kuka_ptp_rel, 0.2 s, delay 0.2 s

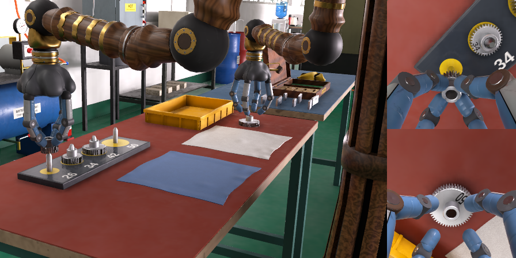R joints 51 1 -5 97 0 -98 -137, 398 -577 62, 0 0 -100, 0 100 0, 54, tips 0 -37 179, 36 0 179, 0 37 179, -37 0 179. L joints 10 16 -17 84 5 -99 97, 656 205 101, 0 0 -100, -1 -100 0, 19, tips 0 19 177, 19 0 179, 0 -20 179, -20 0 179. Torso joints 600. Base. Camera -106 1048 424, 40 -88 -26, -91 -42 4

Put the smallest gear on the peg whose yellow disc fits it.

R: GRIP(53.6)
L: PTP_REL {A1 -0.18, A2 -0.07, A3 0.11, A4 -2.30, A5 -0.07, A6 2.35, A7 -0.10}
L: GRIP(4.4)
